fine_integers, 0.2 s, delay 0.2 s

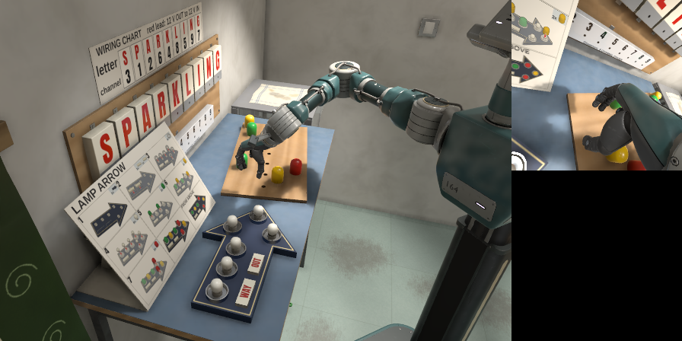R 417 -474 107, 1 0 -100, 35 -94 0, 54, tips 15 12 124, 24 81 125, 7 82 126, -10 40 65, -21 40 59. Base. Camera 840 417 758, -37 -75 -55, -90 43 3
41726,-47392,10685,30893,5571,190,5384,1467,1246,12431,2368,8096,12517,664,8164,12557,-992,3955,6514,-2140,3984,5853,0,0,0

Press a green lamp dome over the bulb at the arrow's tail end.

39092,-57840,10690,30745,5970,238,5411,1403,1223,12472,2338,8143,12577,660,8227,12567,-992,4054,6587,-2124,3882,5969,-16,-2,-2
